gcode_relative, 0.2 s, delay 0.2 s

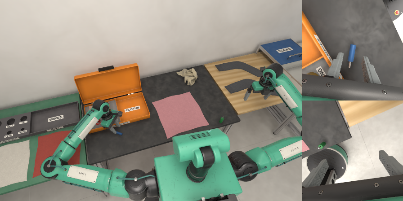R 430 -500 234, -1 0 -100, -10 -100 0, 110. L 466 336 64, -17 -26 -95, -85 53 1, 40. Base. Camera -169 224 1142, 60 -10 -79, -17 -98 0

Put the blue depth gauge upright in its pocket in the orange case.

T2 G91 G1 X0.1 Y-0.7 Z-17.9
